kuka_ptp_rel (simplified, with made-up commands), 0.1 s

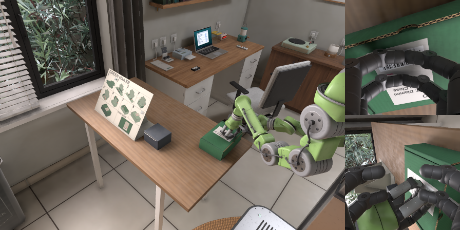R joints -33 -46 29 116 128 52 29, 446 -88 146, 90 7 -44, -44 -3 -90, 40, tips 18 -28 130, 18 28 131, -18 28 131, -18 -28 131. L joints -29 -8 48 67 131 128 59, 472 -1 69, 11 0 -99, 24 97 3, 0, tips 18 7 130, 18 -4 130, -18 -5 131, -18 6 131. Torso joints 718. Base. Camera 43 970 953, 54 -59 -60, -70 -71 7

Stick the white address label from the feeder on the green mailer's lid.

R: PTP_REL {A1 0.05, A2 0.03, A3 0.02, A4 -0.03, A5 0.08, A6 -0.02, A7 -0.07}
R: GRIP(39.8)
L: PTP_REL {A1 0.13, A2 0.17, A3 -0.32, A4 -0.23, A5 0.23, A6 -0.15, A7 0.09}
